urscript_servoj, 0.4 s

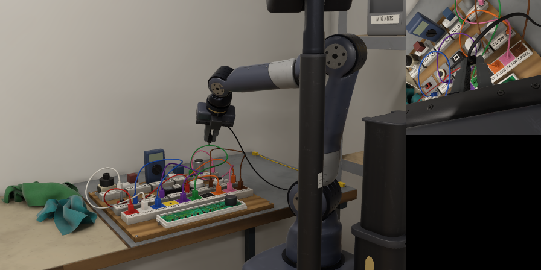R joints -20 -5 102 -25 56 62, 435 53 218, 54 -18 -82, -50 -85 -15, 13. Torso joints 424. Base. Camera -724 911 547, 79 -57 -22, -59 -81 -3
servoj([-0.3459, -0.0805, 1.7878, -0.4354, 0.9780, 1.0820])
rq_move(225)
set_torso([0.424])
set_base([0.000, 0.000, 0.0000])

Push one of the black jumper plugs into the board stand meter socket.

servoj([-0.5035, 0.0145, 1.9939, -0.6498, 0.8223, 1.2625])
rq_move(255)
